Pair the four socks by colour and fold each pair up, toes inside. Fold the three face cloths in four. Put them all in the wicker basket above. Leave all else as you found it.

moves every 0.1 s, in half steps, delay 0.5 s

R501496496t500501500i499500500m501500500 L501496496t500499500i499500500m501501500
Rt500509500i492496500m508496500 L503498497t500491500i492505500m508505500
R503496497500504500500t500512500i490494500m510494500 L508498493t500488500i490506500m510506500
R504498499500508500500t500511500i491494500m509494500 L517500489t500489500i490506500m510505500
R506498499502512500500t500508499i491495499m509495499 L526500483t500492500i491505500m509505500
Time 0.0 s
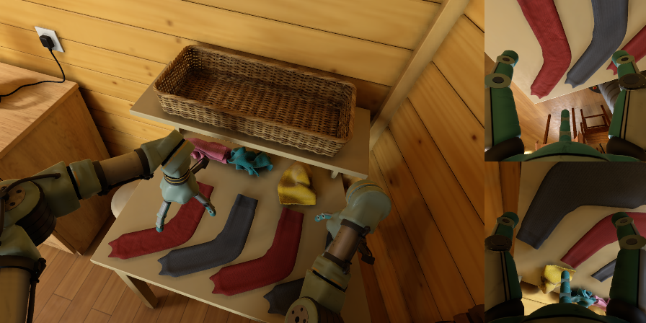C552 R579686329500600500401500517142t500418647i571541647m429541647e547650270 L473672346500600500599500484142t500582647i571459647m429459647e420602300

R508500500502516500500t500506500i491495500m509495500 L536502477t500494500i490506500m510505500
R508500500502520500500t500505500i491495500m509495500 L543502472t500495500i490506500m510506500
R510502500502526498500t500506500i490494500m510494500 L550504466t500495500i490505500m509506500
R510502502500528498500t500507500i490494500m510494500 L557506463t500493500i490506500m510506500
R512504503502532498500t500508500i490494500m510494500 L564508459t500492500i490506500m510506500
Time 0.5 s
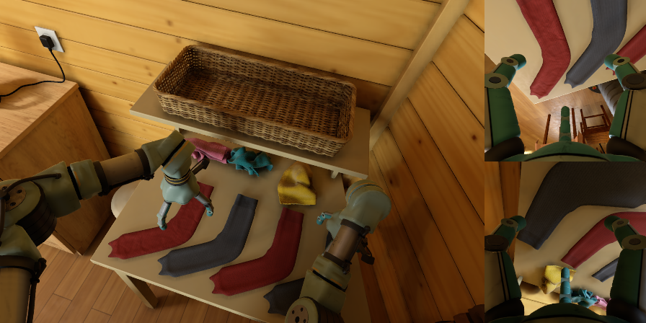C552 R579686329500600500402500518124t500430647i561535647m439535647e548650270 L474673346500600500599500484124t500570647i561465647m439465647e421603301

R513504505502534500500t500508500i490494500m510494500 L571508456t500492500i490506500m510506500
R513504505502536500500t500508500i490494500m510494500 L576508453t500492500i490506500m510506500
R515504505502538498500t500508500i490494500m510494500 L578510451t500491500i490506500m511506500
R515504505502538498500t500509500i489494500m511494500 L578512449t500492500i489506500m511506500
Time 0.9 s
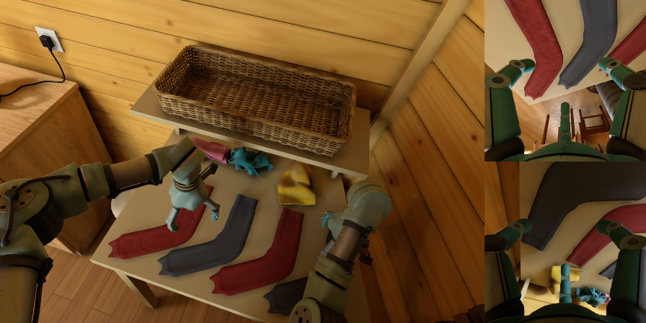C552 R580686330500600501404500529102t500438647i550529647m450529647e550650270 L480674342500600500599500484102t500563647i549472647m451472647e423603301

R515506505502540498500t500512500i490495500m510495500 L579512447t500489500i495503500m505503500
R515506505502538498500t500512500i495497500m505497500 L579512447t500488500i495503500m505503500
R515506505502538498500t500512500i497498500m503498500 L579512447t500487500
R515506505502536498500t500504499i494496498m506496498 L576514449t500496499i493504498m507504498
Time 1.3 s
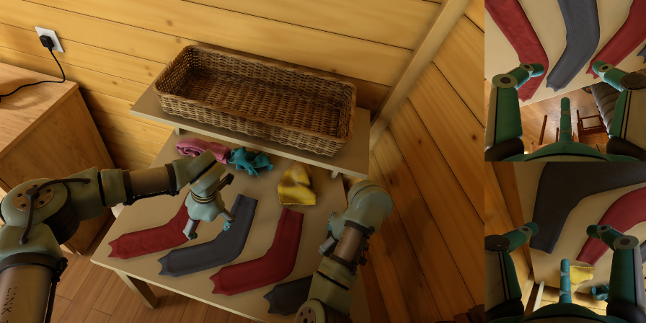C552 R582688331501600501411500546077t500448647i538522647m462522647e553651270 L491675336500600500599500484077t500553647i537479647m462479647e429605303

R513506505502536500500t500514495i479488491m521488491 L574514451t500485495i480512491m520512491
R513506505502532498500t500503499i497498499m503498499 L570514452t500494498i494503498m506503498e562530499
R511506504502528498500t500513497i489494495m511494495 L565514455t500486496i488507495m512507495e560526499
R511506504502524498500t500498502i511506504m489506504 L558514459t500504503i511493505m489493505e554524497
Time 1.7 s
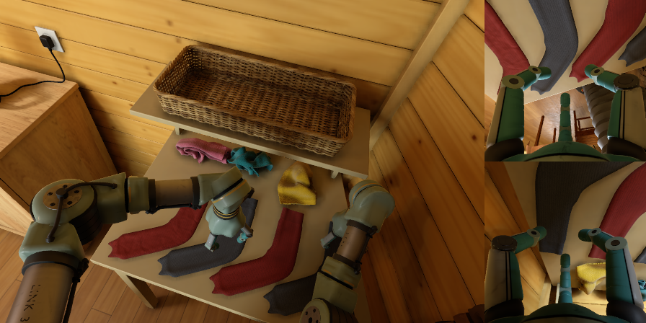C552 R585689333502600502424501565051t500461647i527516647m473516647e555651270 L504678328500600500599500484054t500540647i528484647m472484647e438608305

R511508504502522500500t500497502 L551516464i511494504
R511508504500518500500 L544516467
R510508502500512500500 L542516468500498500500i505497501m495497501
R508506502 L537520469500496500500t500501500
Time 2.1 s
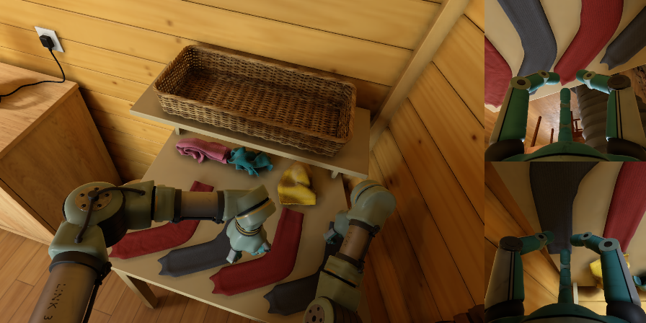C552 R587691334503600502439500579023t500473644i514508642m486508642e557650271 L517680320500600500599500484024t500526644i515492642m485492642e449611306

R506508499 L537524469500494498500
R506510501 L535526469500490498500
R506512501 L535528471500488498500
R506514501 L535530471500486498500
